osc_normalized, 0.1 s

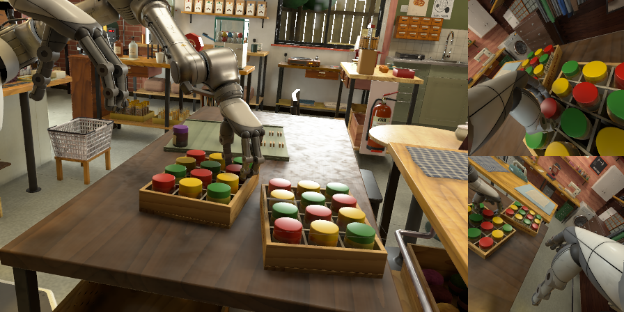R 616 -293 253, 0 0 -100, 100 0 0, 104, tips 9 -10 133, 25 112 135, 6 113 135, -11 113 131. L 799 3 65, 0 0 -100, -78 63 0, 46, tips 13 -19 134, 26 -82 136, 7 -80 135, -11 -46 61. Base. Camera 938 -800 365, -17 93 -32, 98 20 6

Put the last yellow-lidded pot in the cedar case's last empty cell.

[0.000, 0.000, 0.000, 0.000, 0.000, 0.000, -1.00, 0.000, 0.000, 0.000, 0.000, 0.000, 0.000, 0.000, 0.000, 0.000, 0.000, 0.000, 0.000, 0.000, 0.000, 0.000, 0.000, 0.000, 0.000, -0.02, 0.000, 0.000, 0.000, 0.000, 0.000, 0.000, 0.000, 0.000, 0.000, 0.000, 0.000, 0.000, 0.000, 0.000, 0.000]
